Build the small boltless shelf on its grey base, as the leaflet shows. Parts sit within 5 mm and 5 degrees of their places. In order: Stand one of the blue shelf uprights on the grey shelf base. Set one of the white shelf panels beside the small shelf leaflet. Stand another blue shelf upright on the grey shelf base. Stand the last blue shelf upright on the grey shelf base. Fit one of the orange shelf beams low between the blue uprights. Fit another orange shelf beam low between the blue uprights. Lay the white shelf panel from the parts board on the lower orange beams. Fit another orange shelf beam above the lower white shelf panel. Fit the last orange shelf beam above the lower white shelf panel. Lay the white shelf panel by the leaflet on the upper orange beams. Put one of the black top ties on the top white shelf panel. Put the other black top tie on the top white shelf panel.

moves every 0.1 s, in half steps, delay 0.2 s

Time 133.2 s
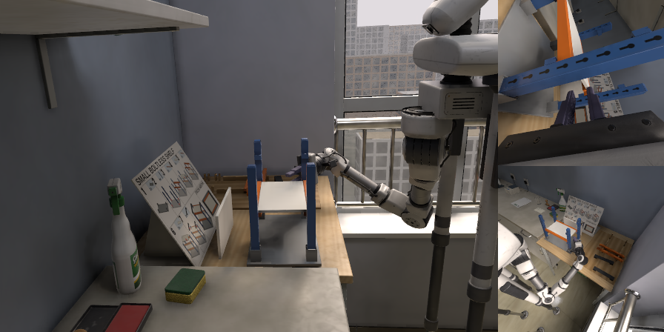C517 R528613571431511429486401498022e641652583

R504504514500512488500e496508488
R508506527501522480500
R507506531500528476500
R504506530499528476500
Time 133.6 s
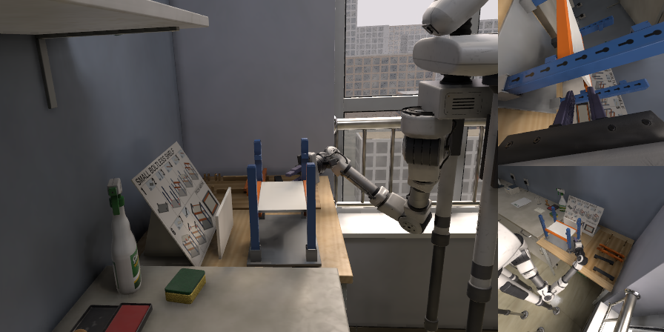C517 R528613573427516433480402499037e640654580

R502504530495528477500e515492506
R500502530493530477500e507496505
R496500529491530477500e505492509
R496498527487530478500e500492512
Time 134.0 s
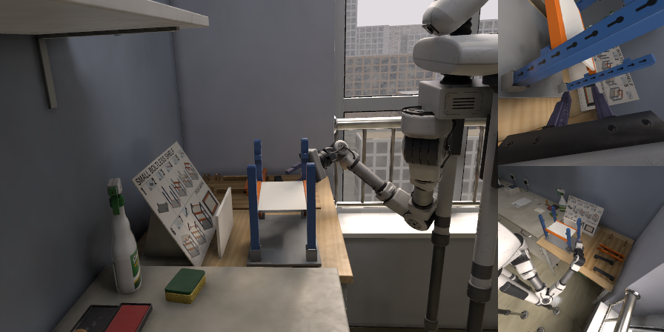C517 R529614579418528450463407507038e644653582

R494496527485530480500e505486520
R492496527485530482500
R492494525483530482500
R491494524484530484500
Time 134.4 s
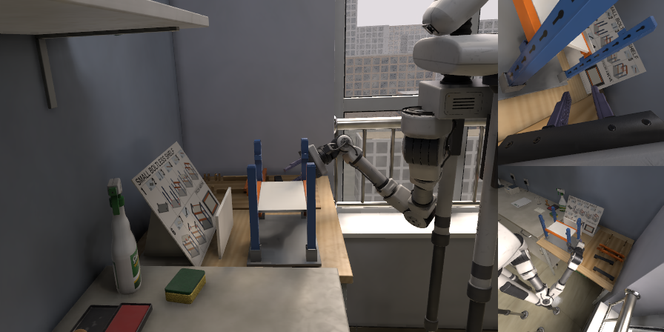C517 R528614587414539468452417528038e645649586

R490494526484530486500
R490492526482530486500
R490492526482532486500
R490494526482532488500
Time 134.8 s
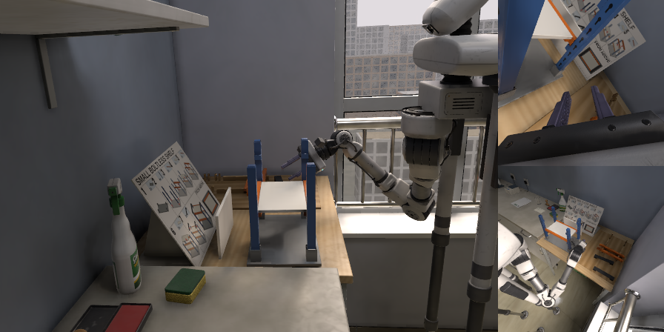C517 R526612592413546482452428549038e644646591

R490492526482532488500
R488492526482532490500
R488492528482534490500
R490492528482534490500
